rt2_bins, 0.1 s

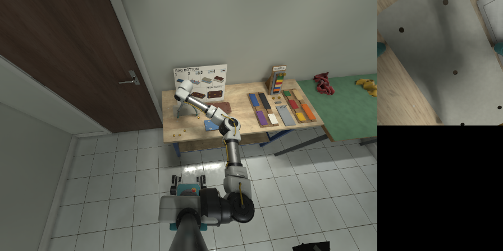R 703 19 865, 0 0 -100, 63 -78 0, 169, tips 0 -91 199, 79 46 199, -79 45 199. Base. Camera 127 -3 1781, 44 0 -90, 1 -100 0

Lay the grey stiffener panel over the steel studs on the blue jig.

0 128 128 128 128 128 128 13 128 130 128 127 127 128 130 127 128 128 128 128
